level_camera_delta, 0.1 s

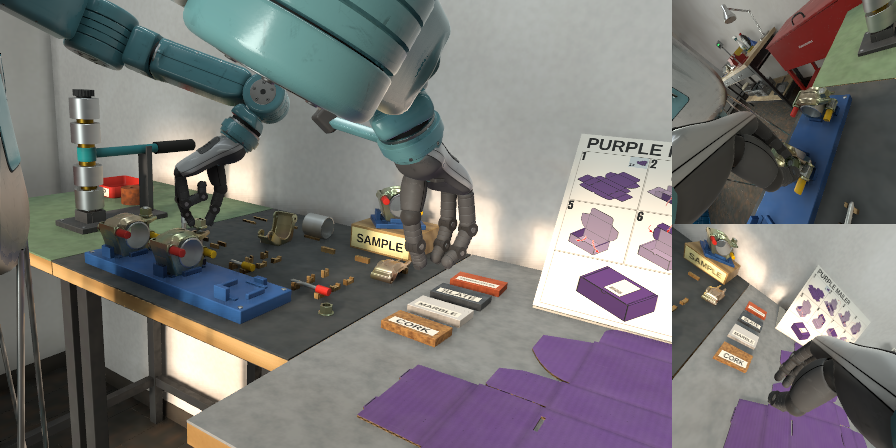R 117 189 605, 0 100 0, 82 0 58, 17, tips 15 31 124, 21 62 126, 4 63 125. L -209 236 889, 0 100 0, 92 0 40, 5, tips 15 -32 124, 16 -60 125, 7 -45 63. Base. Camera 335, 1 25 97, 100 -6 0

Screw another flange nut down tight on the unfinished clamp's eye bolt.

R500500500500500500501t500500500i500500500m500501500 L500497501500478500501t500500500i500500500m500501501 B500500500
